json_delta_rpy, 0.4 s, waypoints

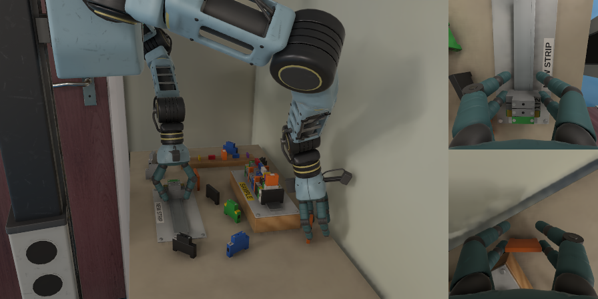R 482 -196 38, 22 -16 -96, -59 -81 0, 38, tips 19 -28 131, 19 27 131, -19 34 132, -19 -34 132. L 206 55 35, -3 -26 -96, -99 14 -1, 38, tips 19 27 131, 19 -27 131, -19 -33 131, -19 33 132. Base. Camera -5 -832 542, 34 86 -39, 94 -35 3

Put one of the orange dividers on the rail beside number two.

{"right": {"position": {"x": 0.1, "y": 0.1, "z": -0.3}, "grip": 0.35, "thumb": {"thumb_x": 0.0, "thumb_y": -0.3, "thumb_z": 0.3}, "index": {"index_x": 0.0, "index_y": 0.5, "index_z": 0.1}, "middle": {"middle_x": 0.0, "middle_y": -20.9, "middle_z": -4.3}, "ring": {"ring_x": 0.0, "ring_y": 21.7, "ring_z": -3.9}}, "left": {"position": {"x": 0.9, "y": 1.0, "z": 3.0}, "rotation": {"roll": -0.6, "pitch": 1.0, "yaw": 0.1}, "grip": 0.35, "thumb": {"thumb_x": 0.0, "thumb_y": 0.6, "thumb_z": 0.2}, "index": {"index_x": 0.0, "index_y": -0.1, "index_z": 0.1}, "middle": {"middle_x": 0.0, "middle_y": 42.0, "middle_z": -16.8}, "ring": {"ring_x": 0.0, "ring_y": -44.0, "ring_z": -17.0}}, "base": {"forward": 0.6, "left": -0.2, "turn_left": 0.0}}
